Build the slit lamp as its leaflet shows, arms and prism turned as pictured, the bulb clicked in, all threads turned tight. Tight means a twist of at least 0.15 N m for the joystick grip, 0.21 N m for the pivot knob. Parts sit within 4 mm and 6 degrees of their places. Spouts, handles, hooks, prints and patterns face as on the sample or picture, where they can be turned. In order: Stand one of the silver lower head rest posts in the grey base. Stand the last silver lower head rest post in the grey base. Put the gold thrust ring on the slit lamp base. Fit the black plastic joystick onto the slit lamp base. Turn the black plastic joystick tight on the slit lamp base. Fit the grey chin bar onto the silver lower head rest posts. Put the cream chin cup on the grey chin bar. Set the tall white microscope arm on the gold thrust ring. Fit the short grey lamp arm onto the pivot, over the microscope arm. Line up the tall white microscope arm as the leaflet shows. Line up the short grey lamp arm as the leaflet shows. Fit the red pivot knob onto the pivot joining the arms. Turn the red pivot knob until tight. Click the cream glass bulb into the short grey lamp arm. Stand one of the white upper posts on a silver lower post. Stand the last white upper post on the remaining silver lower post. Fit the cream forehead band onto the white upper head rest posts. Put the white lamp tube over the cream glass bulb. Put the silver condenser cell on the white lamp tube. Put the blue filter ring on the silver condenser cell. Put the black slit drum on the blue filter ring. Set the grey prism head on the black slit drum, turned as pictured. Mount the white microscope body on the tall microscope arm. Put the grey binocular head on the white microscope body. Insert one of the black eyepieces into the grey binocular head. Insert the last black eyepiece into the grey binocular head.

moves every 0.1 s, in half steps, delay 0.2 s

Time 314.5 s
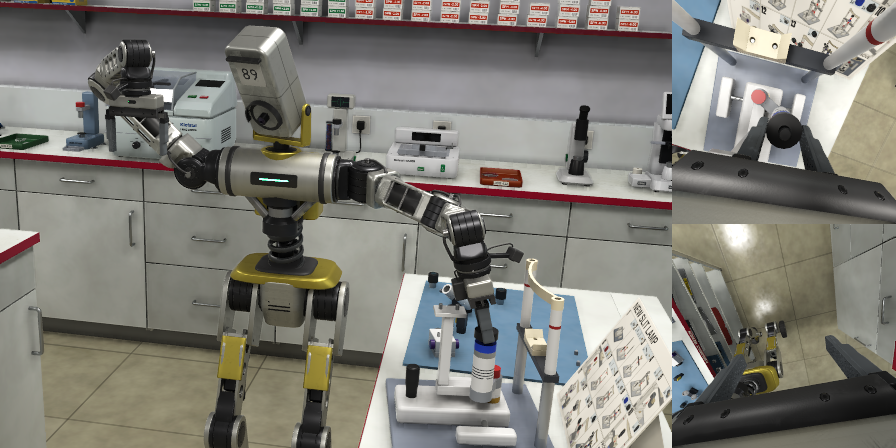C516 R393592703500600500402500518110e363561764 L580655608526597499499500400044e565616679

L500506500
L502506501
L502506501
L500504500
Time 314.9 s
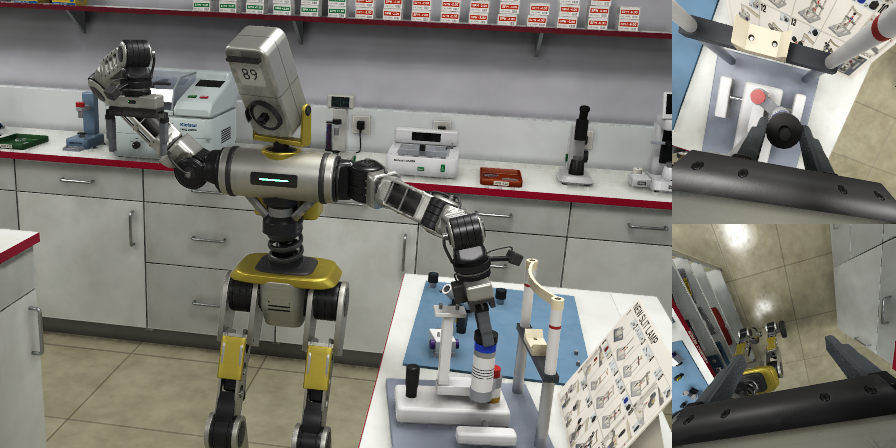C516 R393592703500600500402500518110e363561764 L580657608526597499499500400044e566617680

hold
hold
L500502500500500500510
L500500500
hold
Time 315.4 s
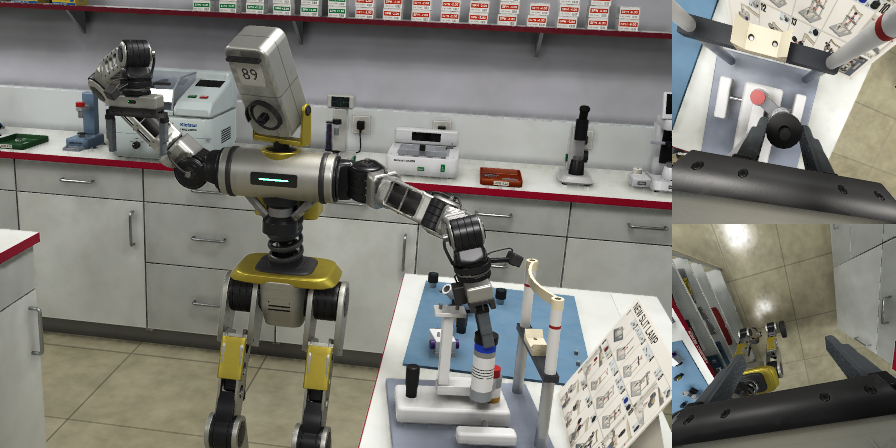C516 R393592703500600500402500518110e363561764 L580657608526596499499499400044e566617680

hold
hold
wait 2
Le504484500
hold
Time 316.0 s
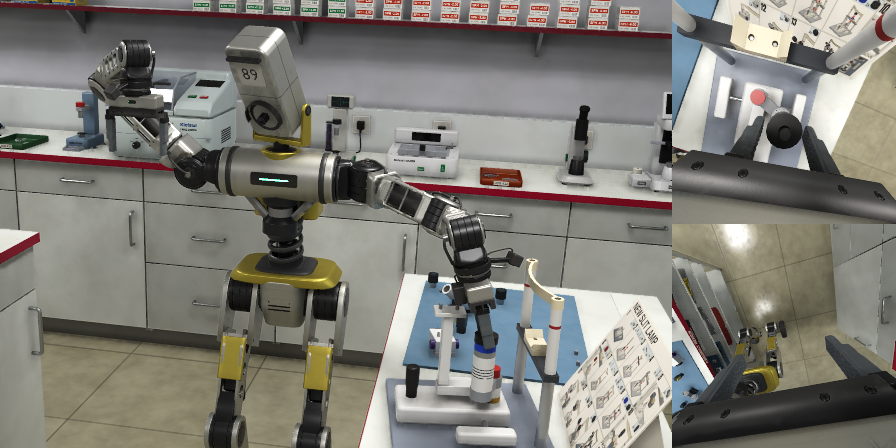C516 R393592703500600500402500518110e363561764 L580657608526596499499499400054e566617680

Le507478503
Le504474502
Re500500500 Le504474502
Le502476501
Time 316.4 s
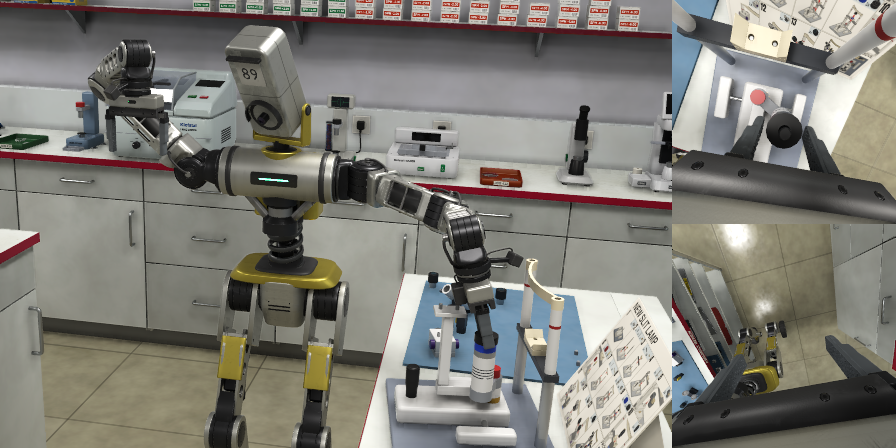C516 R393592703500600500402500518110e362560764 L580657608526596499499499400054e567613680

Le502478501
Le501478503
Le499474502
hold
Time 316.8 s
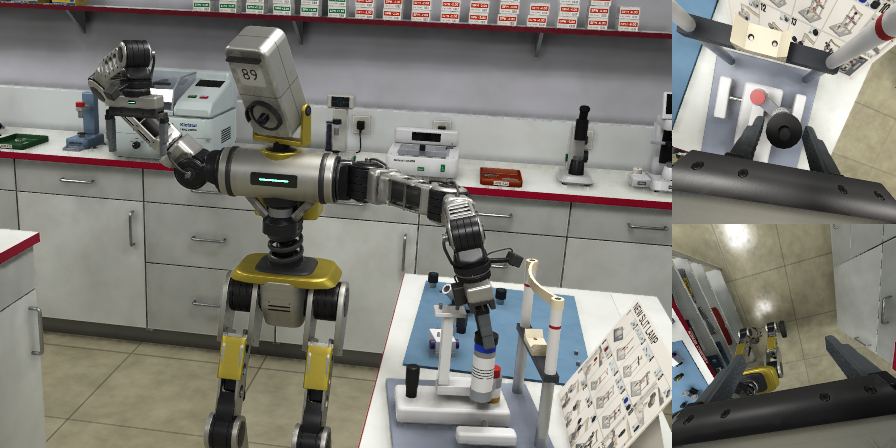C516 R393592703500600500402500518110e363560764 L580657608526596499499500400054e567608681

hold
hold
L500476500
L501452503
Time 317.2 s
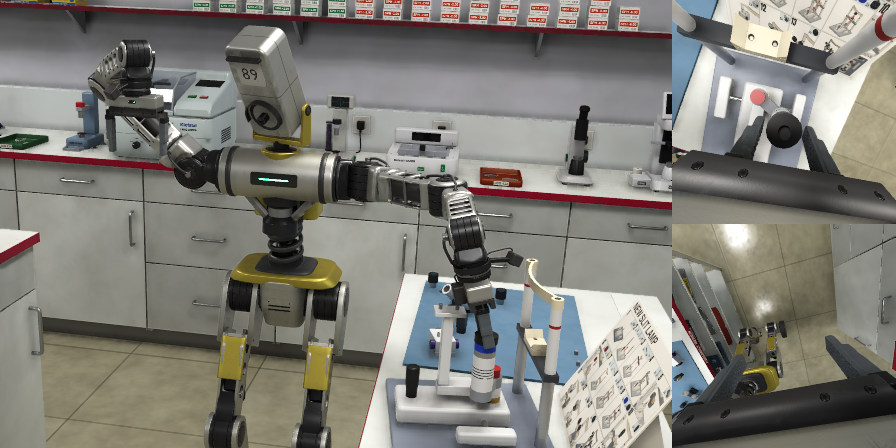C516 R393592703500600500402500518110e363561764 L580657608526597499499499400054e567606681

L501442507502500501500
L504450517
L506468533503498503500
L511486557502496505500
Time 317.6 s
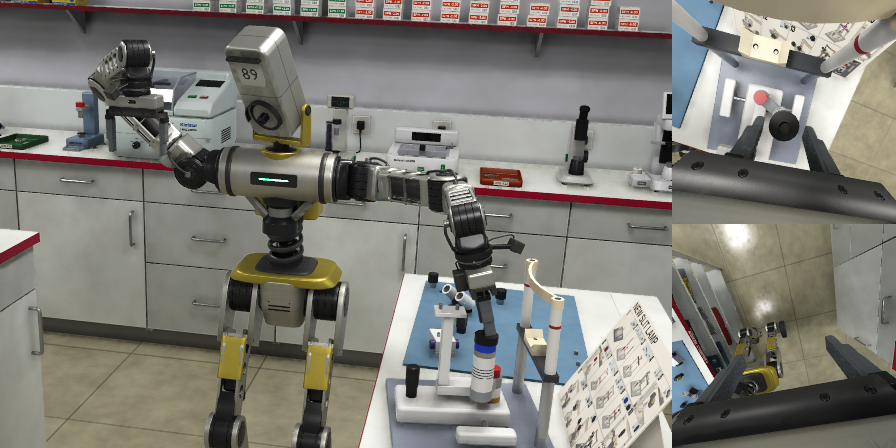C516 R393592703500600500402500518110e363561764 L580648609526597500499500400054e567601682

L514498580504488506500
L517504597508478506500
L517512603510474507500
L513522606511474505489
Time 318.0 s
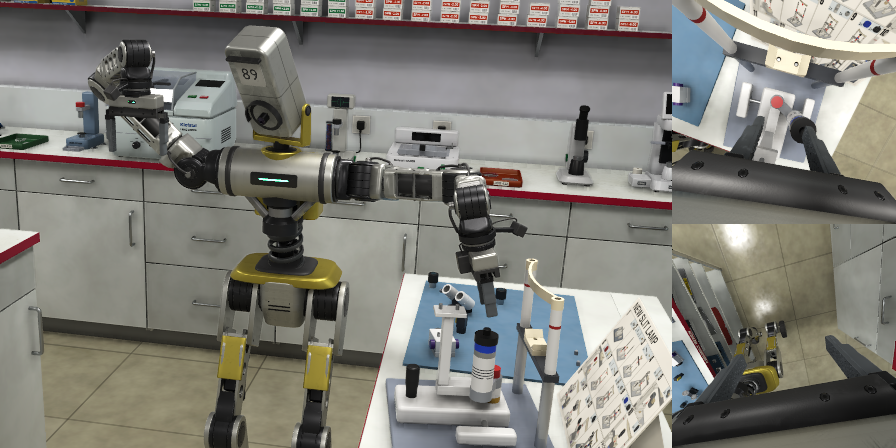C516 R393592703500600500402500518110e363561764 L582645623523597504505503400054e581602693

L510532604509474504500
L507540601510472502500
L500552596511472500500
L496558592511474500500
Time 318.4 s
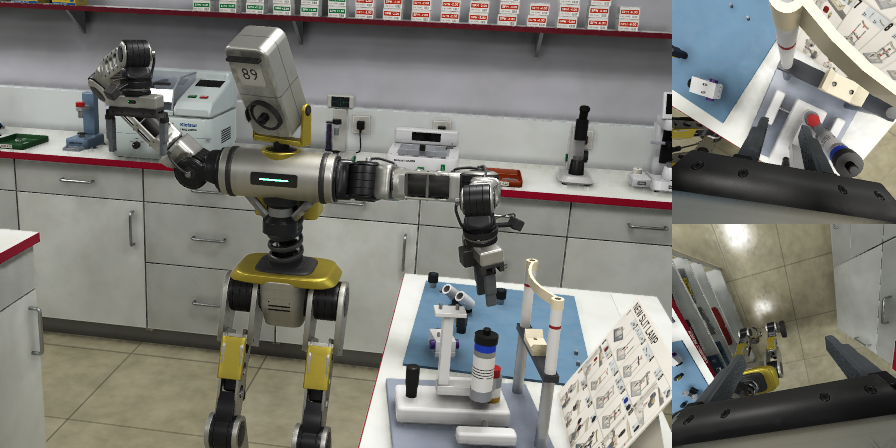C516 R393592703500600500402500518110e363561764 L585650645518597513524509403043e592607709

L497558592509474499500
L498552595510474498500
L501544598509476495500
L503540599508476492500
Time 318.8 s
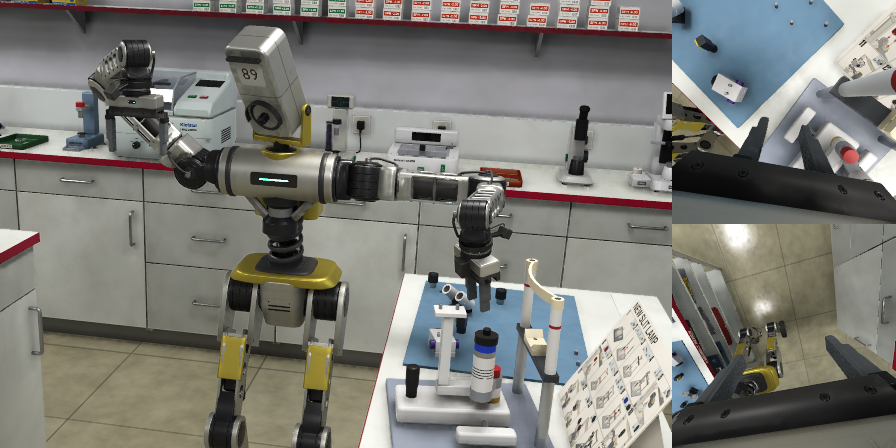C516 R393592703500600500402500518110e363561764 L585662665515596523542515411043e597612723

L507536601508476492500e510520578
L507532601506476492500e505522580
L507528601507476490500e501512583
L508526603506476487500e497492584
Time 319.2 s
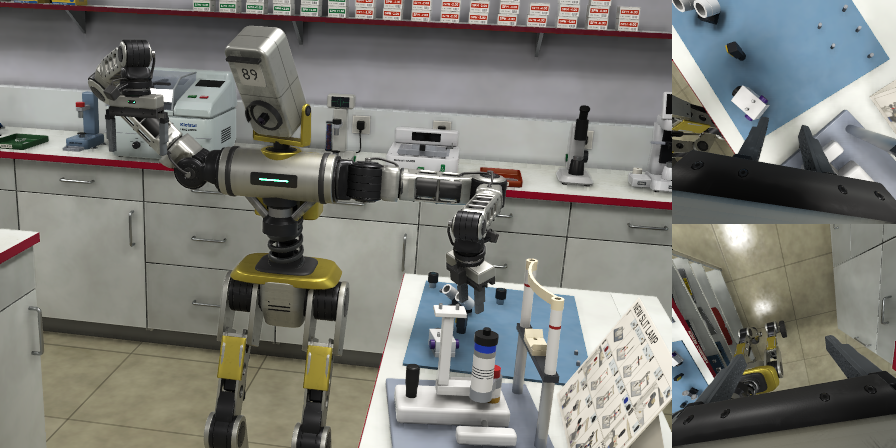C516 R393592703500600500402500518110e363561764 L586670686516594531558516420043e600616740

L510528604506478487500e494470580
L511526602504478486500e486462579
L510528600503478484500e483468575
L510530598503478484500e479480576
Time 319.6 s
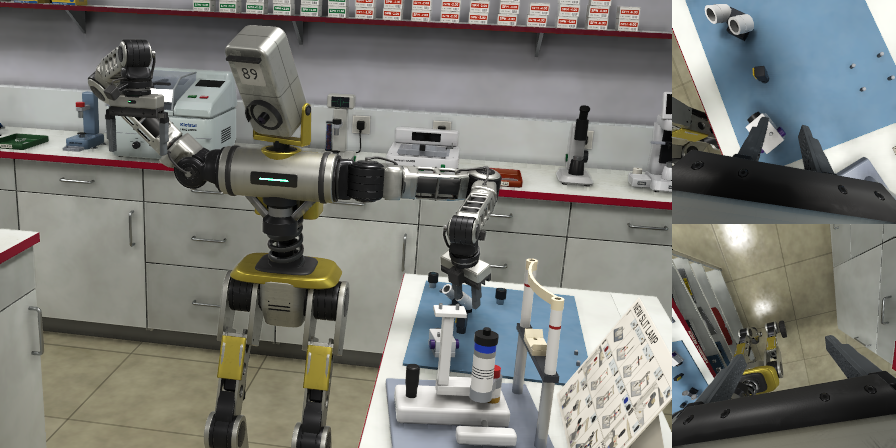C516 R393592703500600500402500518110e363560764 L588676709519591537572513432043e598611758

L509534591502480486500
L508536577502482486500
L507538555503486488500
L503538534501492492500e495510511
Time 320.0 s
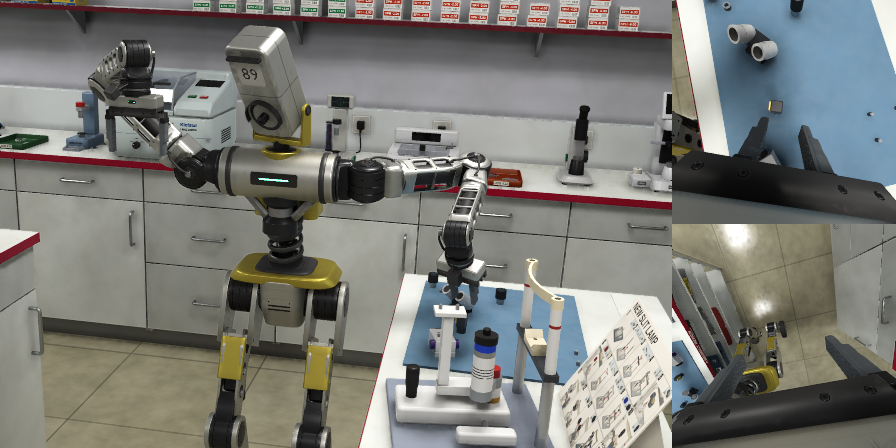C516 R393592703500600500402500518110e363560764 L590683729523588541583504444043e594607771

L502526516e496520509
L500514504500498500500e500510500
hold
L499502497500500500500
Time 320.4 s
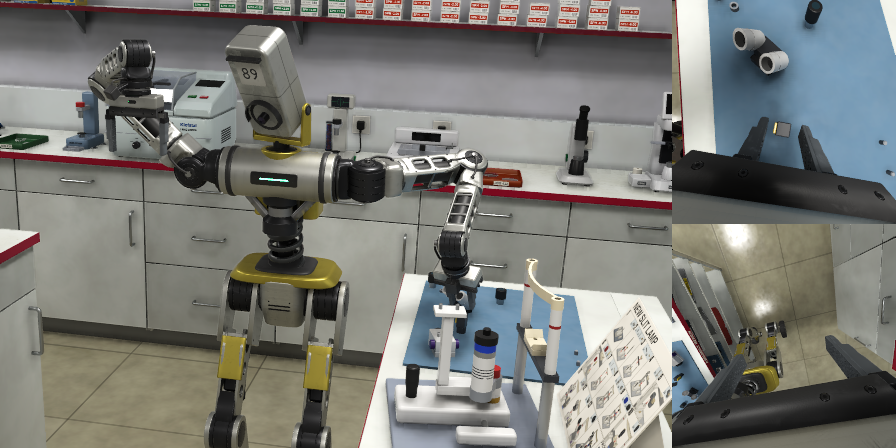C516 R393592703500600500402500518110e363561764 L591690735525587543586500449043e593609773

hold
hold
hold
L501514498
